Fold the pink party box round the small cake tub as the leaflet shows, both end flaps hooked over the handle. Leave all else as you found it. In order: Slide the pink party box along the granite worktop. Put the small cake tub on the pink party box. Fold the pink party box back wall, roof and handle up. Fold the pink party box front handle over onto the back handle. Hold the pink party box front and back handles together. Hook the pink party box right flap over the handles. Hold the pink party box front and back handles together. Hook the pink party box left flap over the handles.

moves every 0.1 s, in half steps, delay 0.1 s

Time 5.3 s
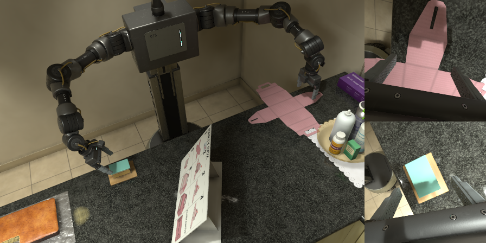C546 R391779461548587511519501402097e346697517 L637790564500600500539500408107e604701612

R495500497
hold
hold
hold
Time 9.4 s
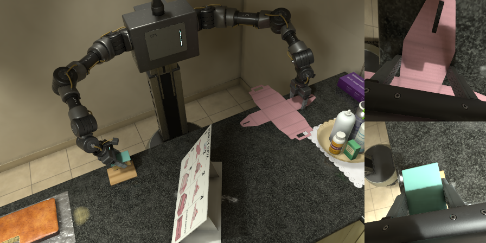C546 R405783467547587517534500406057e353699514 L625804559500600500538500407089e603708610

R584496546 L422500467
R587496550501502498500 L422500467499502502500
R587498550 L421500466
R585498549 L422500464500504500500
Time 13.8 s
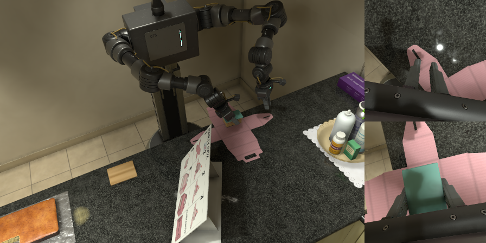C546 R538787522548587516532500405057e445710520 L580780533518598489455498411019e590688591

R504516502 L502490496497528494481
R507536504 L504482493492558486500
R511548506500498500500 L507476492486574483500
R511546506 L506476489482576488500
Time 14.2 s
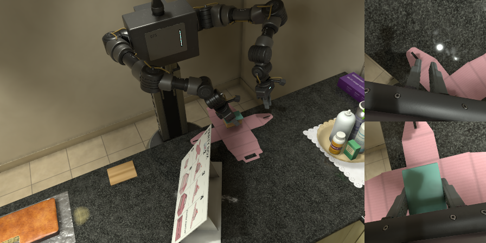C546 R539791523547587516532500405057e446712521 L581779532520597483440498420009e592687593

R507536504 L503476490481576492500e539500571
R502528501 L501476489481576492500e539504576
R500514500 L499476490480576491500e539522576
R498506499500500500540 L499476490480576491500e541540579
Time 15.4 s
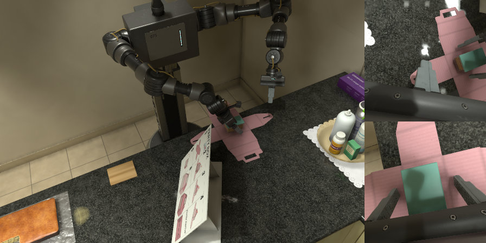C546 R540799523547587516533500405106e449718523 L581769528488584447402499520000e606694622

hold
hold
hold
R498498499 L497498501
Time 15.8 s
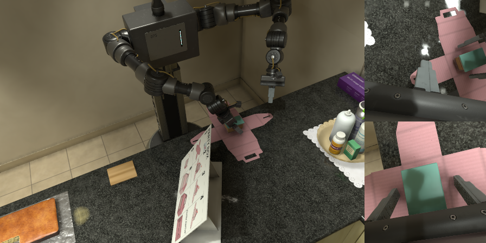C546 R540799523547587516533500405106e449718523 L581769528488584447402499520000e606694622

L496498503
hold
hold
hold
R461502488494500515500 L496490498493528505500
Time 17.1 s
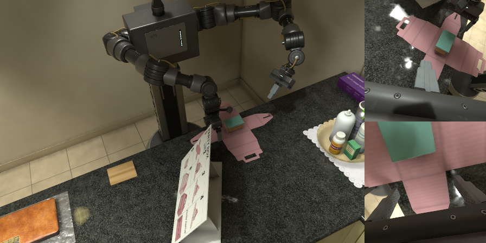C546 R511800513505600501532500405106e451706525 L579761528442571460444500583000e605696619

R489522499
R499514502499500502500
R500504500499500502473
hold
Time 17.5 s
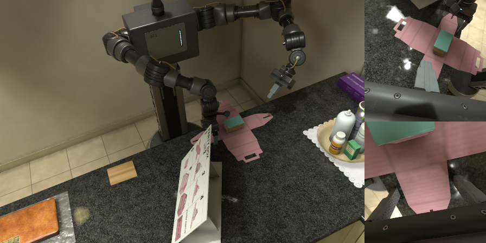C546 R507804512501600500532500405106e452708525 L579761528441571461445500583000e605695619

R500504500 L500500500
hold
hold
hold
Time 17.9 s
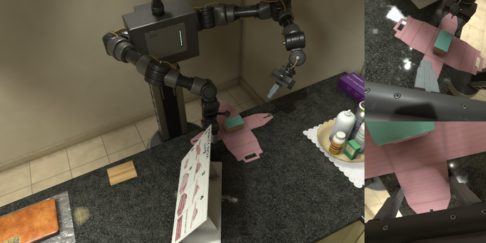C546 R507804512500600500532500405089e452708526 L579761528441571461445500583000e605696619

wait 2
R499500502 L493532471495496504500
R499498502 L484562441493492510500
R500496500495500497500 L479584425492490511500
R501492498489500496500 L480580423491488513500
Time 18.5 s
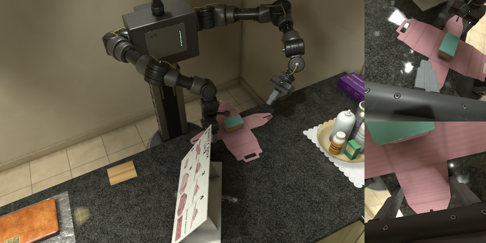C546 R507803512500600500532500405089e452708526 L577768521440567457442500582000e605700615

R500492500482500495500 L479580425489488512500
R499490502482500495500 L478580427489488512500
R499492502483500493500 L479580425489488512500
R500492500485500494500 L480582423491488513500
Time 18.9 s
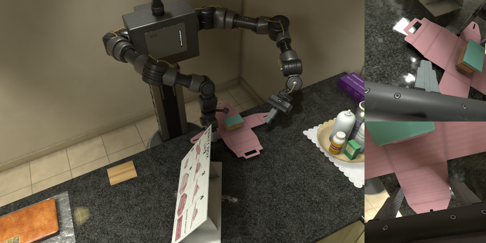C546 R507802512504599489532488406089e450705524 L574784507438559449437500577000e601714604

R500496500489500496500 L480582423489488512500
L477576426490488510500
L467550434
L455520444496496503500
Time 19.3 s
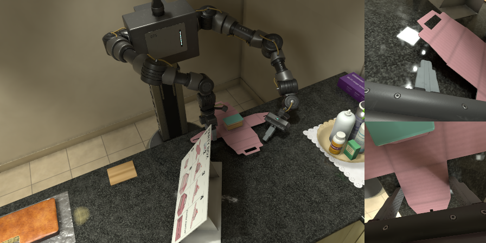C546 R507801512506598483532482407089e449704523 L570799492437551441431500573000e592731592

L449502447
R498500499500500500500 L450500454
R498504499505500503500 L466500470
R500506500511500504500 L486500488
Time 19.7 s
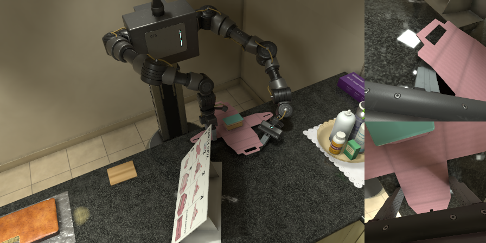C546 R507801512506598483531482407089e449704523 L560801482438550440431500572000e584736583

R500508500516500504500
R502506501516498504500
R500504500510500503500
R500500500504500502515
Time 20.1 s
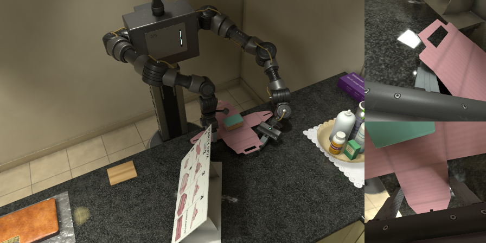C546 R507802512503600493533493406089e450706524 L560801482438550440431500572000e583736582

hold
hold
R500500500
R500498500504500497500
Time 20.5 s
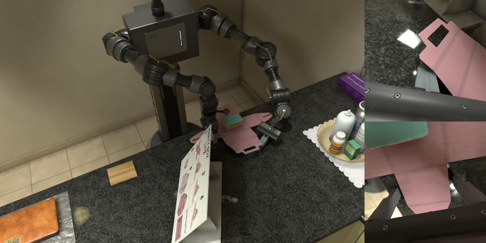C546 R507802512502600494533494406104e450706525 L560801482438550440431500572000e583736582

R505488503513500484500
R513476505521500470492
R518474505523500458500
R521480507521498452480
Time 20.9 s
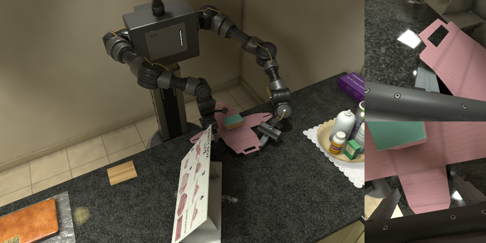C546 R509800513515599503532498405104e444706520 L560801482438550440431500572000e583736582

R523488508520498451500
R527492510519500449488
R527492508517500448500
R525492509517500448488
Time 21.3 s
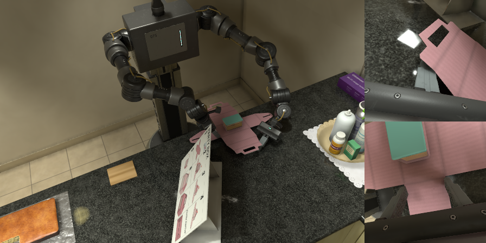C546 R513797514545588516532500405072e426712511 L560801482438550440431500572000e583736582

R523490508516500450500
R521490507517500452500
R514492503511500467500
hold
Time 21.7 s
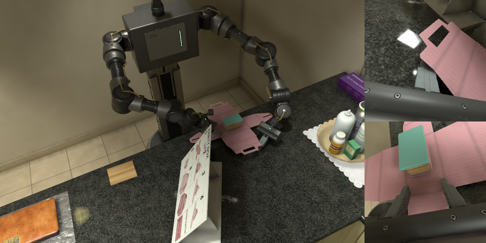C546 R518796516570567524533500405060e411726508 L560801481438550440431500572000e583736582

hold
R501500503
hold
R505508503501502498500
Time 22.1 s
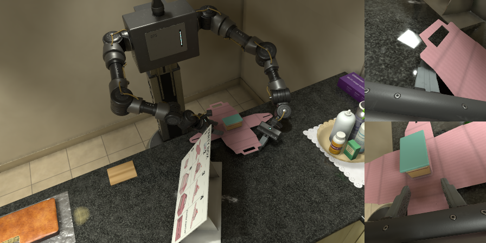C546 R518795516572564525533500405060e409729508 L560801482438550440431500572000e583736582

R517520507501504498500
R520532509500504500500
R515534506
R505528503 L499498497501508498500
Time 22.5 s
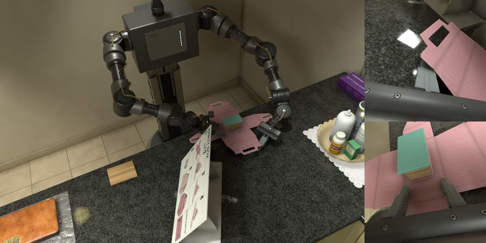C546 R521800517573564524531500405060e411732509 L560801481438550440431500572000e583736582

L494496490505522496500
L488472489506532494500
L483440498507532492500
L484418516505528491500
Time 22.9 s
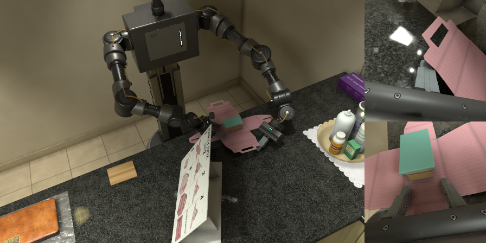C546 R522801517574563524531500405060e412734509 L559798480431553451442500581000e576735574

L484410534504526493500
L484416550504526493500
L482424558504526493500
L478434565504524493500
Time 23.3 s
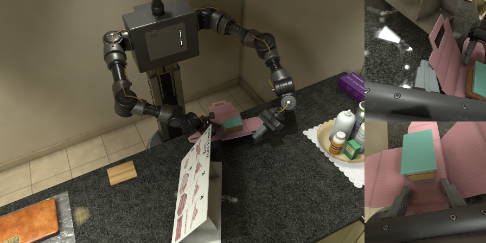C546 R522801517574563524531500405060e412734509 L555781488427558465457501590000e580719575

L475444575506520494500
L476452582503516495500
L475464587503510495500
L474478590503504495500
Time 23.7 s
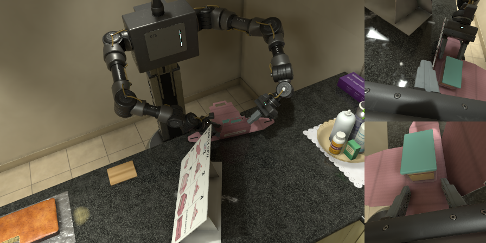C546 R521801517574563524531500405060e412734509 L550771502426562475468501595000e588705583

L471490591
L472506589e537480566
L474526581e534498559
L477550572e524524543
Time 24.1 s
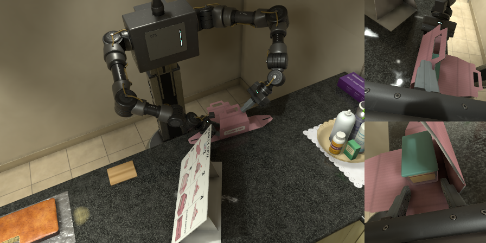C546 R522801518574563524531500405059e412734509 L545770520427564476469501595000e597698598

L483572557e523550533
Re503494499 L489564537
L495538518
L499512502501500498500
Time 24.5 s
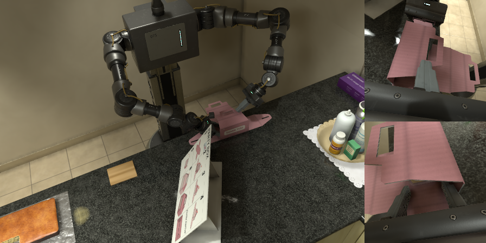C546 R522801517574563524531500405060e412734509 L541781530427564476469500595000e601705604

hold
hold
hold
hold
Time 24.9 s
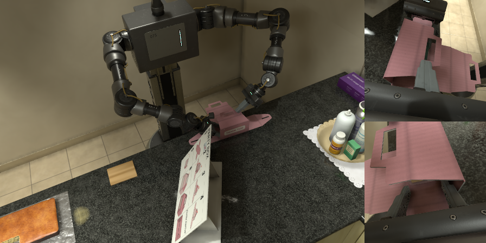C546 R521801517574563524531500405060e412733509 L541782530427564476469500595000e601705604

L503502499
L504502497
hold
hold
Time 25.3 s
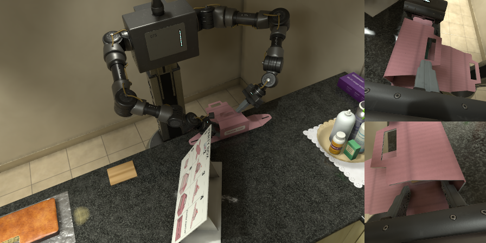C546 R521801517574563524531500405060e412733509 L542782530427564476469500595000e601705604

hold
L535486519
L563474539498500499521
L561478556491502495500e529492577
L531494565483508489540e523502574
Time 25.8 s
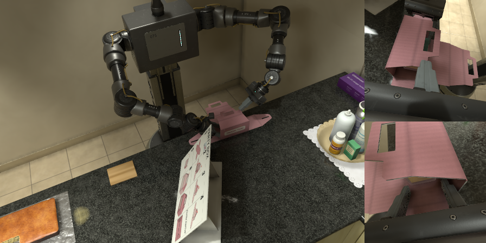C546 R521801517574563524531500405060e412733509 L547779533428565476469501595000e603703610

L503510565476514482540e521506571
L487516566472516480540
L480520566470516479540
L482522567470516479540e514524574
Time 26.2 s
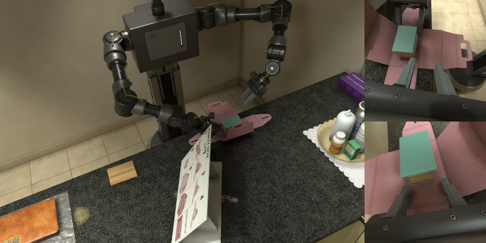C546 R522801517574563524531500405060e412733509 L550780546433568471477518596045e607704624

L482524566470516479540
L480530562472514480536
L469542549478512486500
L459556533487508491500
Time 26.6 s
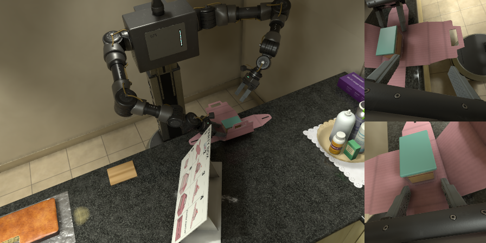C546 R522801517574563524531500405060e412733509 L546785559439570463491539591103e609709638

L448572515
L440582501e494552449
L438574489500500500500e489556437
L438558480e485546431
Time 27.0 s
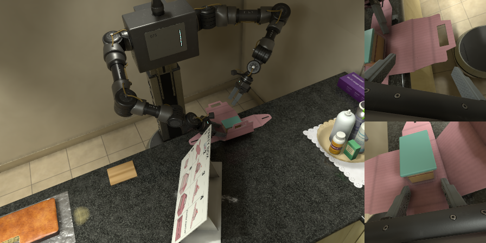C546 R521801517574563524531500405060e412733509 L536798563441571461496545589110e609716634

L440538472
L446518470
L464474478502500501500
L484430491504502502500
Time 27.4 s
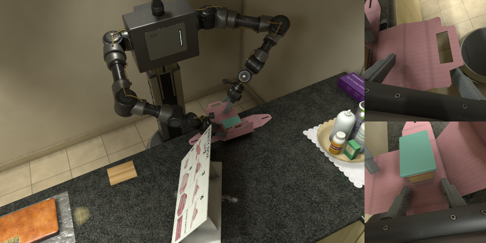C546 R522801517574563524531500405060e412733509 L525806559441571461496545589110e606724621

L499404493505504503500
L502400483505506503500e504434497
L506402469505508503500e500430488
L508406456505510503500
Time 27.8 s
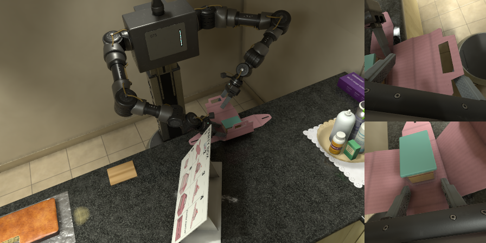C546 R522801517574563524531500405060e412733509 L523791557439571464497543590110e607715620

L512414445504512502500
L514420437502514501500
L517430427502514501500
L518438421502514501500
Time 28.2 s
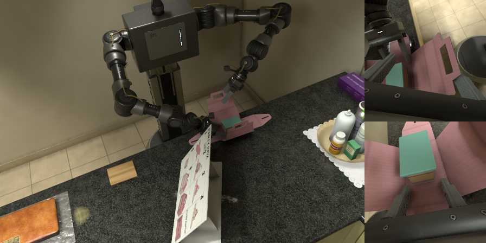C546 R521801517574563524531500405060e412733509 L525773547436571471504541591110e605703615

L523450412500512500500
L525460409500510500500e469468440
L527474405500506500500e464466437
L530486403
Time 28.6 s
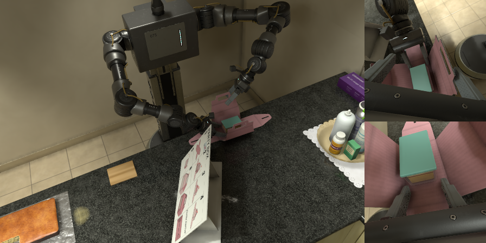C546 R521801517574563524531500405060e412733509 L529763531433571477512540591110e600697604

L532504404
L531520405
L528538415500496500500
L527548430504492500500
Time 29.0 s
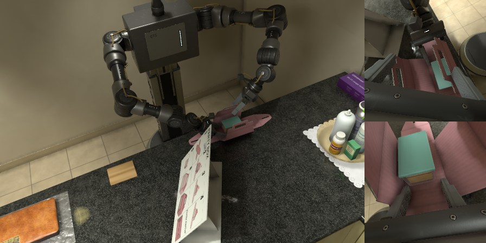C546 R522801517574563523530500405059e412733509 L535763512433571479513540591110e592695591

L524542456516480504500
L523528478529468509500
L522520494535462510500
L520518497537460511500
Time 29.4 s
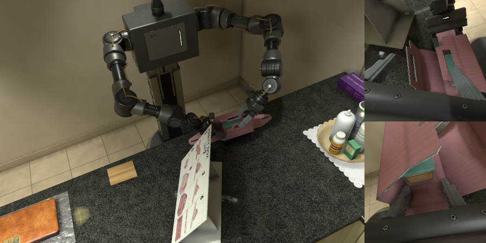C546 R522801517574563523530500405060e412733509 L540770503433571478500530595110e587701583

L521522500537460511500
L519520499534462512500
L513516500523476508500
L506506501510490503500
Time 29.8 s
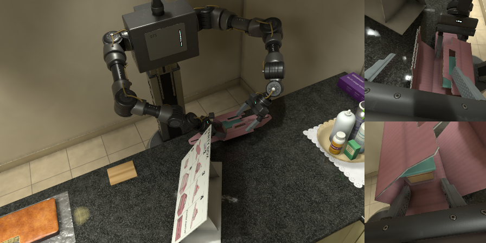C546 R521801517574563524531500405060e412733509 L544774502433571478473504596110e587705582

hold
hold
hold
hold
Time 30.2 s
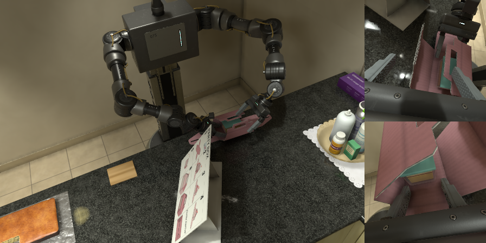C546 R521801517574563524531500405060e412733509 L544774503433570478468500595110e588706583

L493492526499502497497
L484484550501502498491
L479478564500502500500
L480480562500502500480
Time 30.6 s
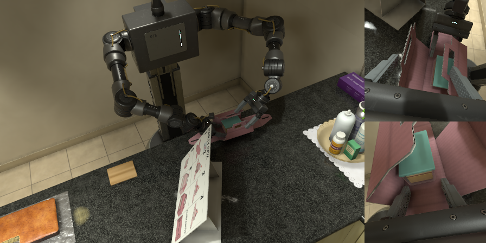C546 R521801517574563524531500405060e412733509 L542772509433571478469500595101e591705586

L483486552
L487494541500502500473
L488500534
L488502530
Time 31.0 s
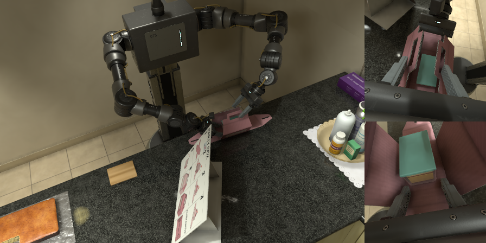C546 R521801517574563524531500405060e412733509 L539770518433571478469500595060e596703595

L491502520
hold
hold
L501502498500500500490
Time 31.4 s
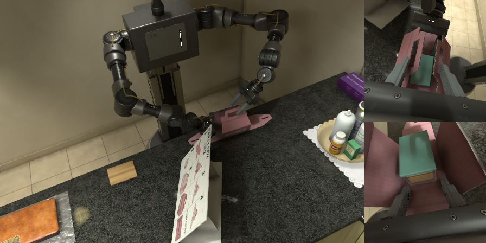C546 R521801517574563524531500405060e412733509 L537770522433571478470500595060e598704598

L501500498500500500490
L500500500500500500490
L501500498500500500490
L501502498500500500490
L501502498500500500490
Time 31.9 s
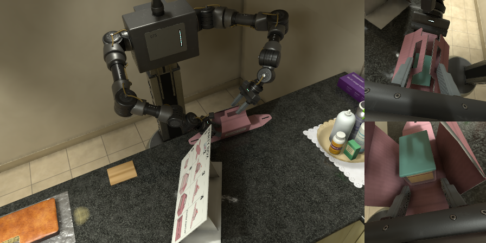C546 R521801517574563524531500405060e412733509 L537770522433571478469500595047e598704598

L500502500500500500494
hold
L501502498500500500490
L501504498
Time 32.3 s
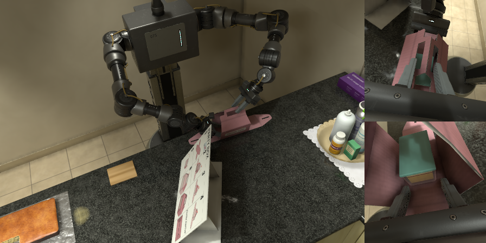C546 R521801517574563524531500405060e412733509 L537770522433571478469500595034e598704598

L503508499500500500490
L502510501502500501490
L506514501503500499491
R500506500 L506514501501500498491
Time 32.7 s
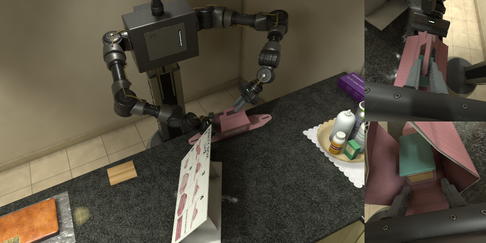C546 R521801517574563524531500405060e412733509 L537770522432570478470500595018e598704598

R498502499 L504514500501500498494
R499500497 L504512500501500498494
R501496498 L504508500501500498495
L504506500501498498495
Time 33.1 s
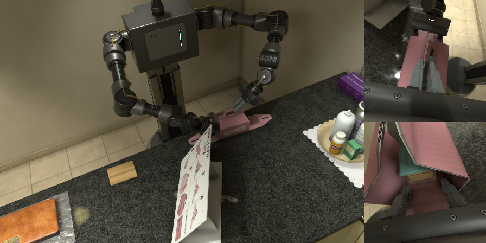C546 R521801517573564524531500405060e412733509 L537771522432570479470500595010e598705598

hold
hold
R500500500500500500488
L504506500
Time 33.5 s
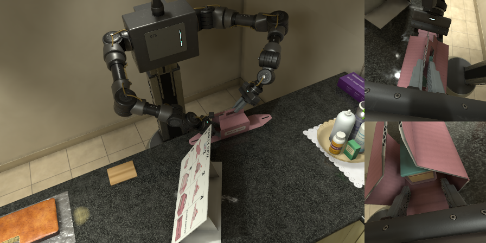C546 R521801517573564524531500405060e412733509 L537771522432570479469500595010e598705598

hold
hold
hold
hold
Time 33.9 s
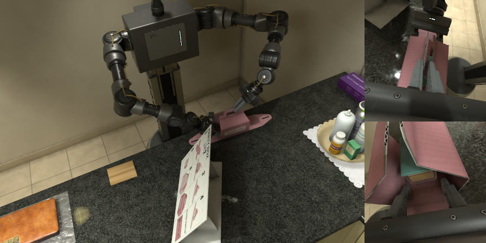C546 R521801517573564524531500405060e412733509 L537771522432570479469500595010e598705598

hold
hold
hold
hold
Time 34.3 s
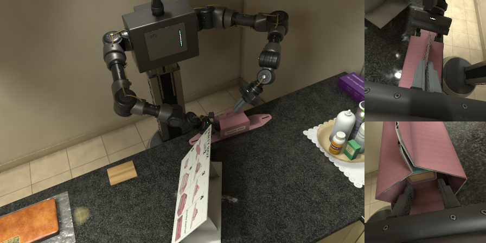C546 R521801517573564524531500405048e412733509 L537771522432570478469500595004e598705598

hold
hold
R503500499
hold
hold
